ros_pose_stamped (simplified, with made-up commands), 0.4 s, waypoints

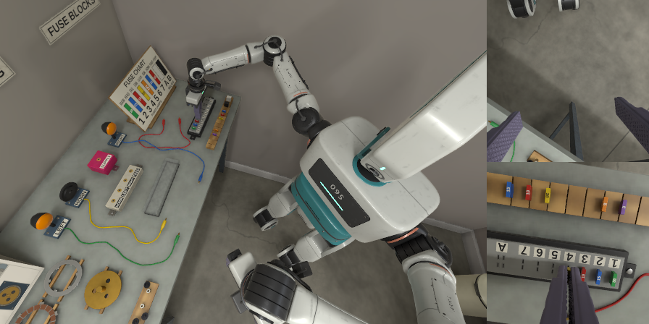R 284 -639 54, 1 0 -100, 70 71 0, 4. L 486 77 264, 0 0 -100, 0 100 0, 128. Base. Camera 557 29 881, -35 -37 -86, -85 51 13
right_pose: {position: {x: 0.2837, y: -0.6395, z: 0.0535}, orientation: {x: 0.381, y: 0.925, z: 0.000, w: 0.003}}
right_gripper: {position: 0.0039}
left_pose: {position: {x: 0.4861, y: 0.0766, z: 0.2645}, orientation: {x: -0.001, y: 1.000, z: 0.000, w: 0.000}}
left_gripper: {position: 0.1280}
base: {forward: 0.0000, left: 0.0000, turn_left: 0.000}

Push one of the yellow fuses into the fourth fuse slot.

right_pose: {position: {x: 0.2833, y: -0.6399, z: 0.0379}, orientation: {x: 0.381, y: 0.925, z: 0.001, w: 0.001}}
right_gripper: {position: 0.0000}
left_pose: {position: {x: 0.4862, y: 0.0765, z: 0.2644}, orientation: {x: -0.001, y: 1.000, z: 0.000, w: 0.000}}
base: {forward: -0.0001, left: 0.0000, turn_left: 0.000}
